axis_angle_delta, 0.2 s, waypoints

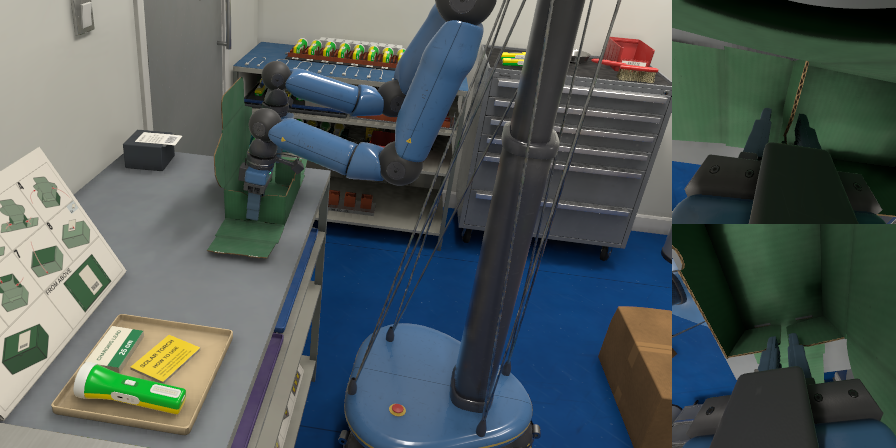R 525 -40 85, 1 0 -100, 99 10 1, 15. L 500 185 36, 10 1 -99, 10 -99 0, 34. Base. Camera 59 1460 744, 16 -86 -48, -97 -22 7

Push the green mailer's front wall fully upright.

right position: 0.0 0.0 -0.6; rotation: 0.21 0.97 -0.07 0.4; gripper: 1.6
left position: 0.1 0.0 -0.1; rotation: 0.49 0.87 0.04 0.1; gripper: 0.0
base: 0.0 0.1 0.0
